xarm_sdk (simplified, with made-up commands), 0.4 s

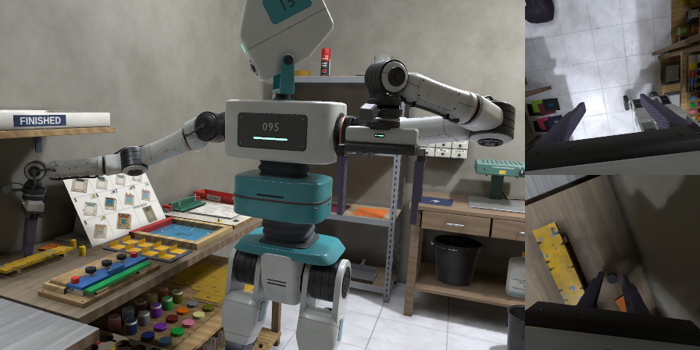R 314 -768 801, 13 -7 -99, -50 -87 0, 42. L 380 330 1079, 0 0 -100, 0 -100 0, 128. Base. Camera 1223 465 1275, -90 -41 -15, -42 91 3
right.set_servo_cartesian([313.5, -768.2, 800.9, -179.7, -8.1, -29.8])
right.set_gripper_position(281)
left.set_servo_cartesian([380.0, 330.4, 1079.0, -180.0, 0.0, 0.0])
left.set_gripper_position(850)
base.move(0.0, 0.0, 0.0)

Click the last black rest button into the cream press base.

right.set_servo_cartesian([313.6, -768.0, 797.6, -179.8, -8.1, -29.7])
right.set_gripper_position(0)
